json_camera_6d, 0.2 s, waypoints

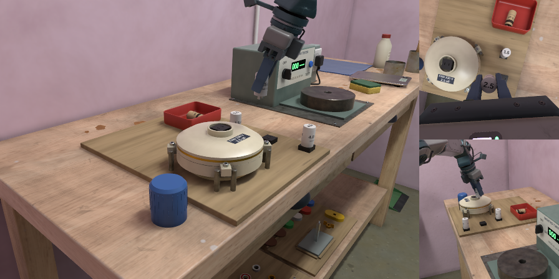R 105 -115 727, -33 81 48, 37 -36 86, 26. Camera 334, 2 -92 -39
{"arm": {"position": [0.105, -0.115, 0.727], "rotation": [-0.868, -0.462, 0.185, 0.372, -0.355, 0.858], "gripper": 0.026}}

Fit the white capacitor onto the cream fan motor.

{"arm": {"position": [0.065, -0.102, 0.687], "rotation": [-0.867, -0.463, 0.182, 0.370, -0.356, 0.858], "gripper": 0.016}}
